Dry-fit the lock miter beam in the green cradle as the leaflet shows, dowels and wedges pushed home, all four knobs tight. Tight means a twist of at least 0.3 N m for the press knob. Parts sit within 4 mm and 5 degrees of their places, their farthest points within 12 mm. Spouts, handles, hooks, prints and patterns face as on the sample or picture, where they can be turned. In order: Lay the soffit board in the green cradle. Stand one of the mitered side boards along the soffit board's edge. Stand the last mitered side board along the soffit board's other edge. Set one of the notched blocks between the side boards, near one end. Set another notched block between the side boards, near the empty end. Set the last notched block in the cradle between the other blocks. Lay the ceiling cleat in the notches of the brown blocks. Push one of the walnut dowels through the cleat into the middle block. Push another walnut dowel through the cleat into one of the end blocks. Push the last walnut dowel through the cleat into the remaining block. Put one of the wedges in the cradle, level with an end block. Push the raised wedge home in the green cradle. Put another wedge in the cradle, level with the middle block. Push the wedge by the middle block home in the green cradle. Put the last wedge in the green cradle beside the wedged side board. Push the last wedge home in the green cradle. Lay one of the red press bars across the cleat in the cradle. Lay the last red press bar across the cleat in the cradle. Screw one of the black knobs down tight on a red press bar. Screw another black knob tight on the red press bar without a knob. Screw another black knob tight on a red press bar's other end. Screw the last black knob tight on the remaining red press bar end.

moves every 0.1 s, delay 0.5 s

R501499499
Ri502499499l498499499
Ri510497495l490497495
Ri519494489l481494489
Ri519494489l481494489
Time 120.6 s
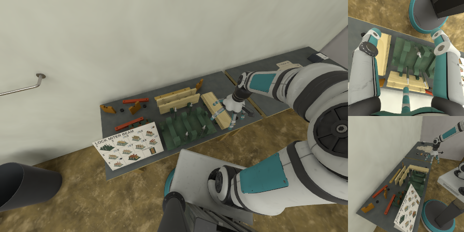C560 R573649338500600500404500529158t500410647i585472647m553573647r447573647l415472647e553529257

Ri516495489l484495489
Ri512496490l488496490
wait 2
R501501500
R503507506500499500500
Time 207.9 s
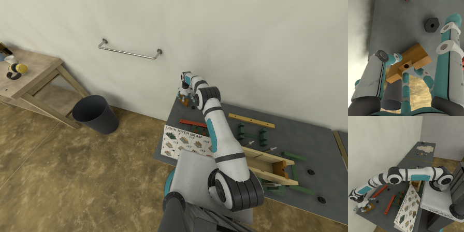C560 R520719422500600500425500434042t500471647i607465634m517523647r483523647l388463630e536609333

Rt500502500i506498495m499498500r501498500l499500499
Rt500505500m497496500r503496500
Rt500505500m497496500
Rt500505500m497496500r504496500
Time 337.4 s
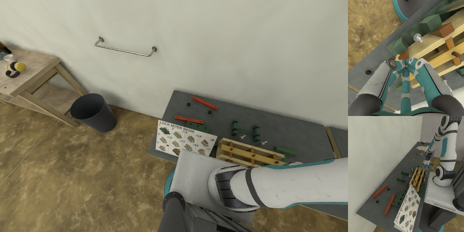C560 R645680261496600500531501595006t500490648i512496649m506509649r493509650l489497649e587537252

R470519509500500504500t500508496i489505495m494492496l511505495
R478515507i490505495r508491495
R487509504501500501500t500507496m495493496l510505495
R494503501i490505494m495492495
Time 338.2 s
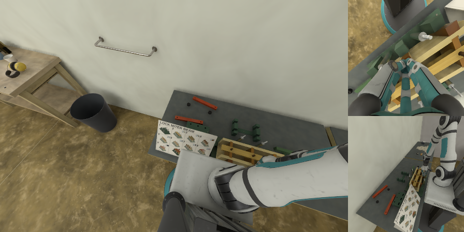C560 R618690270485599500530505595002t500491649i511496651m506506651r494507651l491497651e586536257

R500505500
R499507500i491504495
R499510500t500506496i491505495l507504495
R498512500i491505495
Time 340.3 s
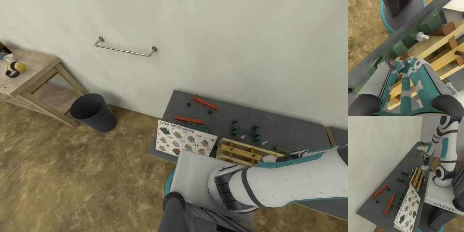C560 R619685270485599500530505595000t500490646i513493650m507503650r496506650l489496650e580534256

Rm494494496
Rr505492495
hold
Rr504492496
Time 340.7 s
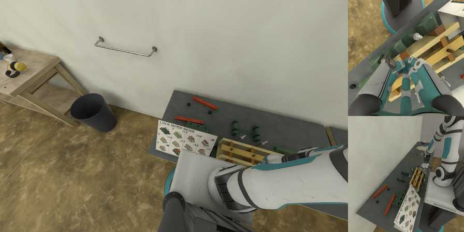C560 R619679270484599500530505595000t500491646i513494650m507504650r496506651l489497650e575532254

hold
R501500500t500504498i494507496m495495497
Rm496495497r503493497
hold
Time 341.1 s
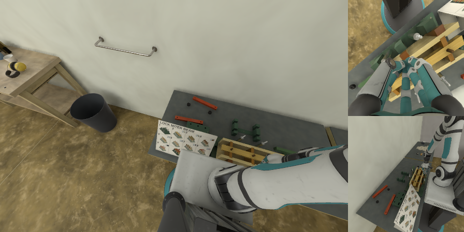C560 R619679270484599500530505595000t500491646i513493650m507503650r496505650l488496650e575532254

hold
Rt500500499i502504499m499498499r500496499l499503499
Rt500481506i522498506m512517506r486514505l473494507
Rt500449509i565484502m531544507r464544506l439483503
Rt500428503i593473482m545563500r454561499l414474487
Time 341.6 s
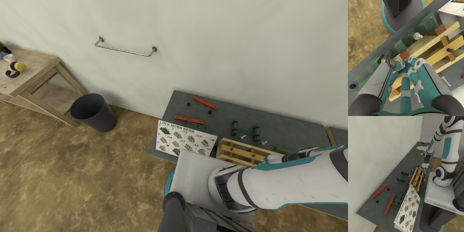C560 R619679270484599500530505595000t500491646i513493649m507503650r495505651l488496650e575532254

Rt500442497i577475477m542560493r458558493l419473472
Rt500465493i549483474m528541489r476535491l447482473
Rt500482494i521492484m513521491r492514494l475491481
Rt500490496m505510494r498506496l491496491
Rm500502498r499504497
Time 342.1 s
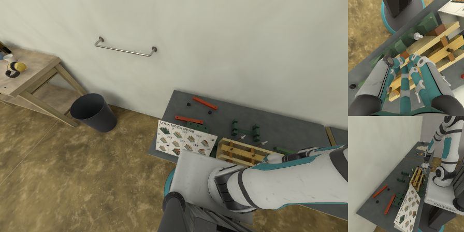C560 R619679270484599500530505595053t500461654i548487656m521523657r478524657l453488657e575532254

Rt500498499i501499498m500502498l497498497
R499501505t500508500i501499499m499500497r501500498l497498497
R497502514t500512500m497497498r504496499
R496504525500501500500t500514501m495494499r506493500
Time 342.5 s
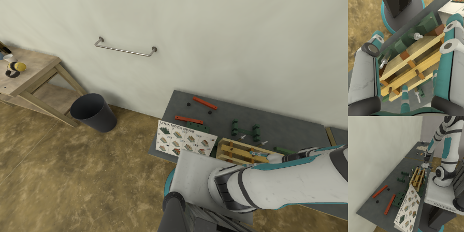C560 R619679270484599500530505595158t500411648i612465630m552569650r447568650l389466631e575532254

R495505533t500511500i501499499m494493499r507492500
R494506537500501500500t500508500m494492500r507491500
R494506537500501499500t500506500m494491500r507492500
R494506537501502499500t500504500m493491500r507492500l501499500
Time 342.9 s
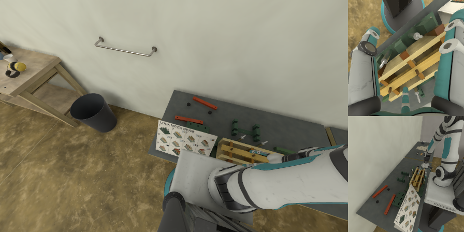C560 R619679271484599500530505595158t500412646i612465630m551570648r447570647l387464630e576532255

R495506537501502499500t500505500m493491500r507491500
R494506537501502499500t500506500m493491500r507491500
R494506537501502499500t500507500m493491500r506491500
R493505537501502499500t500508500m493491500r506491500
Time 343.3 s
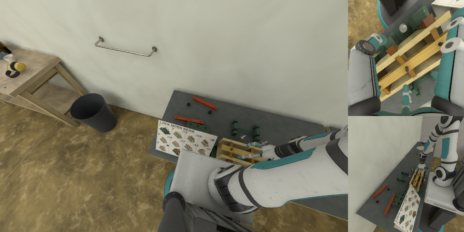C560 R616682285485599499531505595134t500426647i613464629m544561647r455561647l386464629e578534262

R493506536500502499500t500508500m493491500r507491500
R493506536t500508500m493490500r507491500
R493506536501501499500t500508500m493490500r507490500
R492505536501502498500t500508500m493490500r507490500
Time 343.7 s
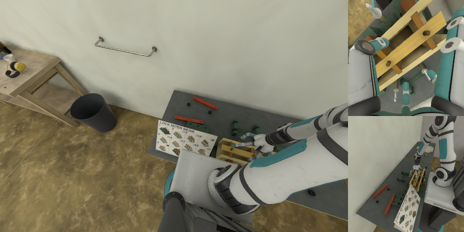C560 R614685301486599500534505594113t500432647i613464629m537550647r463551647l388463629e580537270

R491505536t500509500m493490500r507490500
R491506536501502499500t500510500m497495500r507491500
R491506536501502499500t500511500m497495500r504495500
R491505536500502499500t500512500m498497500r503496500
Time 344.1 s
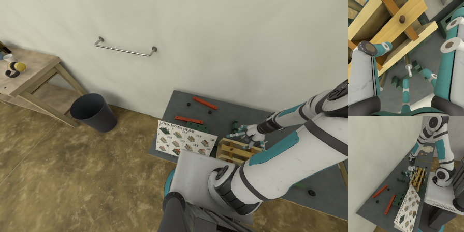C560 R611688317488599500536505593089t500442647i613464629m529540647r471541647l387463629e580540279

R490505535500502499500t500512500
R490506535t500505498i499500501m496495498r504495498l501501501
R490506535501501499500t500501500i499500500m499499500r500500499l500501500
R489506535501502499500t500502500
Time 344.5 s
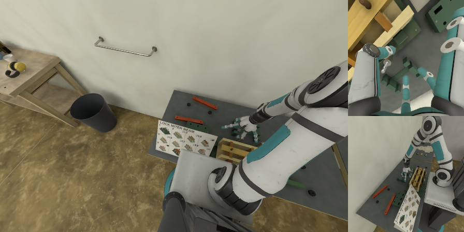C560 R608690333490600501539503592065t500453647i613464629m522530647r478530647l387463629e580544288

R488505535501502499500t500506499i499500500m497496499r502497499l500500501
R488505535500502499500t500515495i498500501m493490495r507490496l502500502
R488506535500502499500t500500501i504499496m501501500r499501501l500499500
R487506534t500496502i507498494
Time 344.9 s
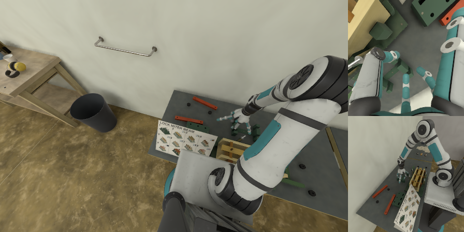C560 R603693351492600500542503591051t500464646i613464629m519526646r482525646l388464629e578550297

R486505534501501499500
R486505534501502499500m502503501l499500499
R485506534501502499500i503499497
R484506533500502499500
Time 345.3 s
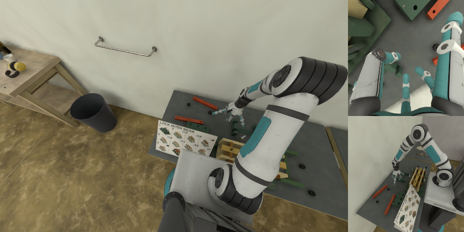C560 R598696365493600500544503590037t500473644i607465634m516521644r484522644l388464630e576556305

R484506533500502499500
R484506533501502499500
R484508532501502499500
R484509532500501499500
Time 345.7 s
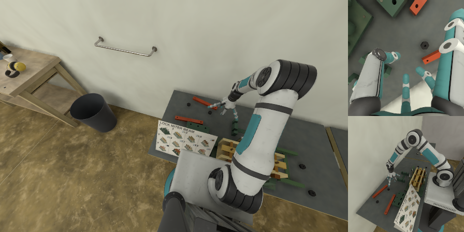C560 R592699380495600500547502588051t500466647i612464630m520527646r480527647l387463629e572563313

R485510532500501499500
R485512531500502499500
R485515530501502499500
R486518528501502499500
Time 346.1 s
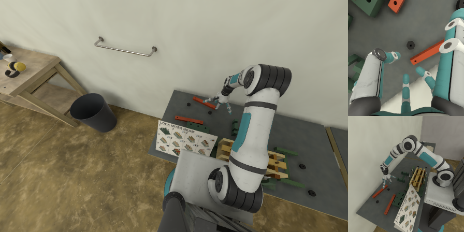C560 R584702396497600500550501587052t500466647i612464630m520527646r480527647l387463629e568573321

R487521526
R489525522500501499500
R492529517
R495528510
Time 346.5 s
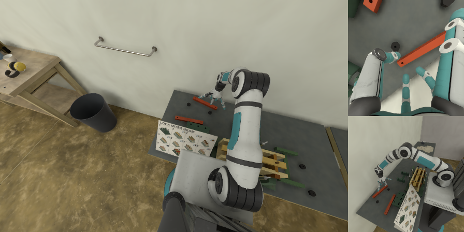C560 R579707408498600499551501586052t500466647i612464630m520527646r480527647l387463629e564586328

R498523504
R500514500
hold
hold
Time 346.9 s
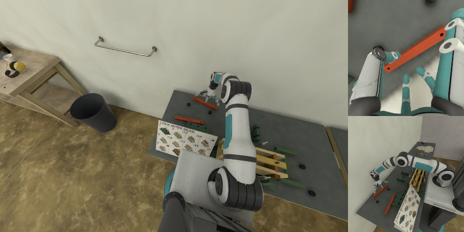C560 R573719420500600499553501585052t500466647i612464630m520527646r480527647l387463629e562604333

hold
hold
hold
R501498498
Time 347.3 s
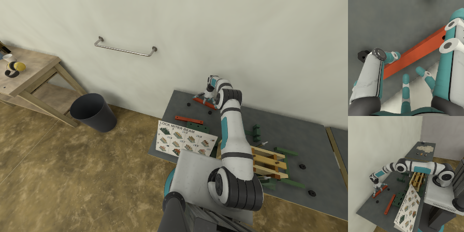C560 R572726421500600499553501585052t500466647i612464630m520527646r480527647l387463629e561612333

hold
hold
hold
R501505499
R501511499
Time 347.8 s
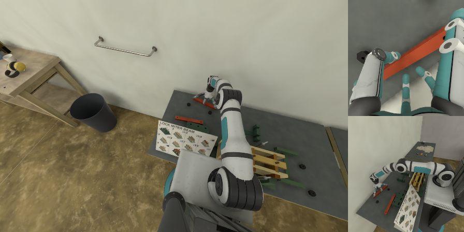C560 R572726421500600500553500585052t500466647i612464630m520527646r480527647l387463629e561611333

R500514499
R500511499
R500508498
R501506499
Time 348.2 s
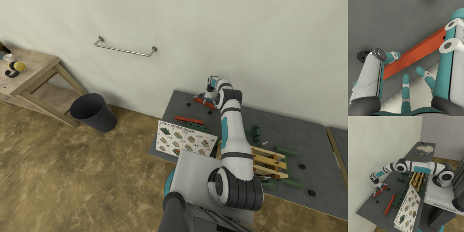C560 R573727421500600500553500585052t500466647i612464630m520527646r480527647l387463629e561612334

R501503499
hold
hold
R500499498
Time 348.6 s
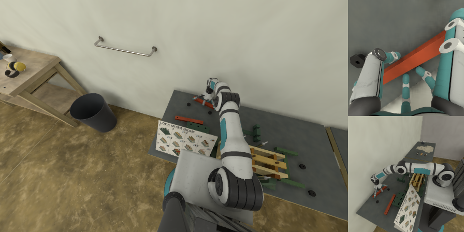C560 R572732421500600500553500585052t500466647i612464630m520527646r480527647l387463629e561617334

Rt500502500i501500499m499499500r501498500
Rt500506500m497496500r503495500
Rt500509500m495494500r505493500
Rt500511500m494492500r507491500
Rt500511500m493491500r507491500
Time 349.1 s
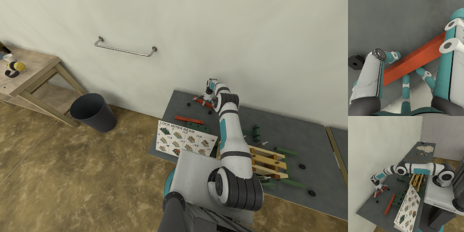C560 R572733421500600500553500585052t500466647i612464630m520527646r480527647l387463629e561619334

Rt500506497i501499499m497496498r504495497l502501502
Rt500515490i499500501m492489492r508488491l504501503
Rt500526481i496501504m487481485r513480484l506502505
R501497499t500527481i493502506m487481486r513480485l506502505
R501491499t500528482i493502506m488480487r513479486l506502505
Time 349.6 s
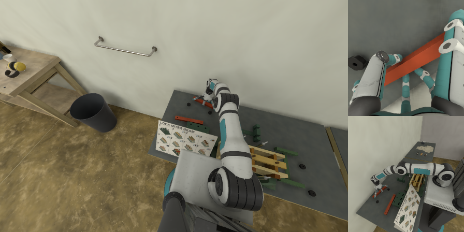C560 R572733421500600500553500585035t500476647i611464631m515521647r485521647l387463629e561619334

R501484499i494502505l506502505
R500477499i495502504m489479487r512478486l506502504
R500473498i496501503l506502504
R500475498t500527482m490479487r511478486l506502504
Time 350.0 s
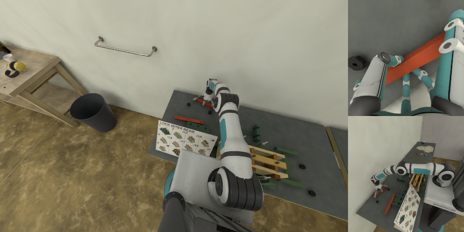C560 R572733421500600500553500585029t500478645i608465634m512519645r488519645l392465633e561619333

R501482498l506502504
R501491498r511477486l506502504
R501496499m490478487l506502504
Rr510477486l507502503
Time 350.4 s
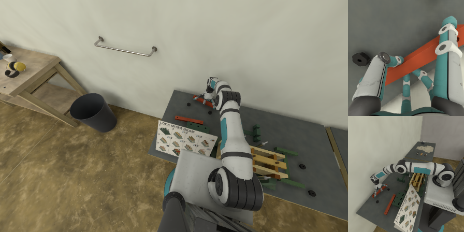C560 R572725421500600500553500585028t500478645i601467639m511519645r488519645l399467638e561611333

hold
hold
B495506500
Rm491478487r510477486l500500501 B488516500
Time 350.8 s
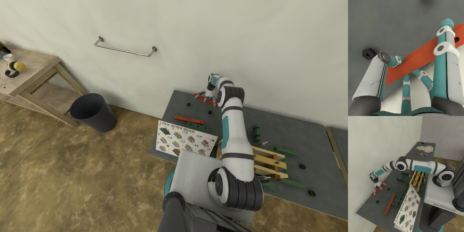C560 R572721421500600500553500585028t500478645i600467640m512519645r488519645l405469642e561607333

B482524500
B483524500
Rm492477487r509476486 B488517500
hold
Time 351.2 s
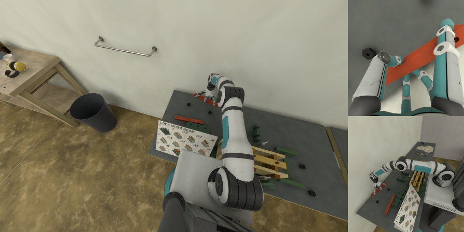C560 R572721421500600500553500585028t500478645i600467640m512519645r488519645l411471645e560607333

hold
hold
hold
hold
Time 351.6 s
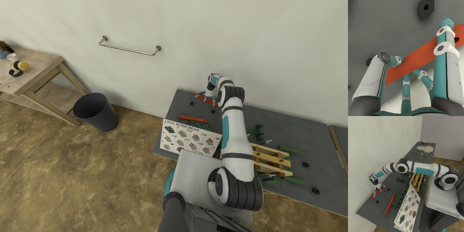C560 R573720421500600500553500585028t500478645i600467640m512519645r488519645l411471645e563607334

hold
Rm493477486r508476486
hold
hold
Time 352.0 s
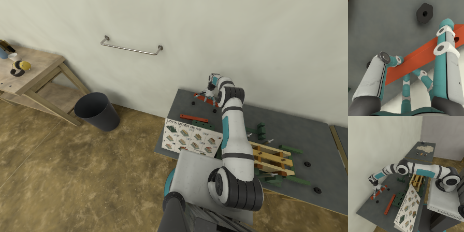C560 R573721421500600500553501585028t500478645i600467640m512518645r488518645l411471645e561607333

hold
R503494490
R506490480500501500500
R509484468500503500500m494477487r507476486
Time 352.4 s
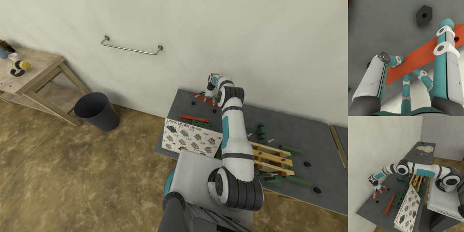C560 R573721421500600500553500585028t500478645i600467640m512518645r488518645l411471645e561607333

R511482460500506500500
R513479455500509500500
R514479453500511500500
R514479453499512500500
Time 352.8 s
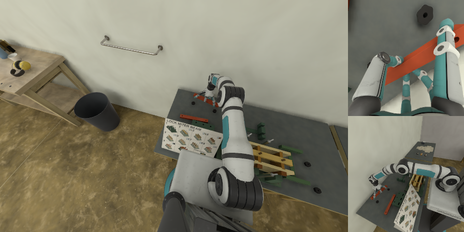C560 R574719417500600500553500584028t500478645i600467640m512518645r488518645l411471645e562601332

R515479454499512500500r506476487
R515479454499512501500
R516479454499512501500
R517479454499512500500
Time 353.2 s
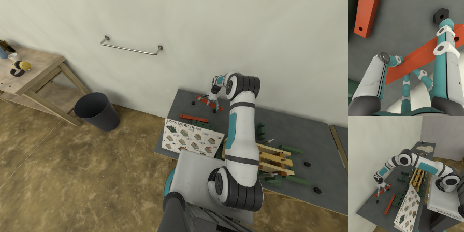C560 R578712402500600500562500579028t500478645i600467640m512518645r488518645l411471645e565580325

R518478455500512500500m495477487r506476487
R518478455500512500500
R519479456499512500500
R520479457499512500500
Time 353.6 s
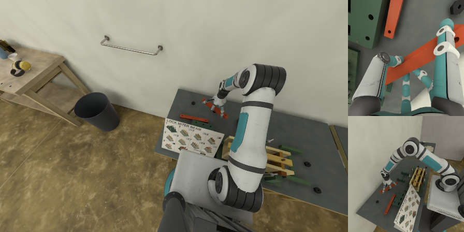C560 R585703381499600500576500565028t500478645i600467640m512518645r487518645l411471645e568564315

R521479457499512500500
R522478457499512500500m496477488r505476487
R523478458500512500500
R525479459500512500500
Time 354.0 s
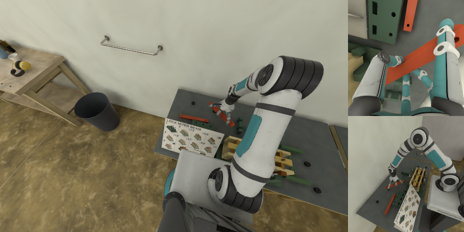C560 R591695364499600500585500552028t500478645i600467640m512518645r487518645l411471645e571551302

R526479459499512500500
R527479460499512500500
R528479461499511500500
R529479462499511500500
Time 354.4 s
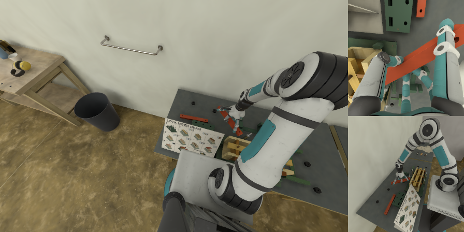C560 R600686346499600500593501536028t500478645i600467640m512518645r487518645l411471645e572542288

R530479463500512499500m497477487r504476487
R532479464500512499500
R533480465499512500500
R534482465499512500500
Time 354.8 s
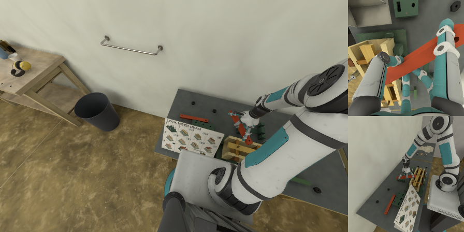C560 R611678329499600500598501519028t500478645i600467640m512518645r487518645l411471645e573536275

R535484465499512500500
R536488464500512500500
R536494464500512500500
R534505465499511499500m498477488r503476487
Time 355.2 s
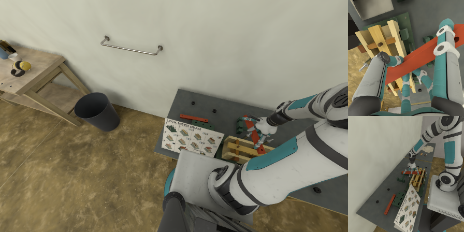C560 R624669314499600501600501502028t500477645i600467640m512518645r487518645l411471645e572533266

R531516469499510499500
R522528478499508500500
R513535487500505500500
R505530494
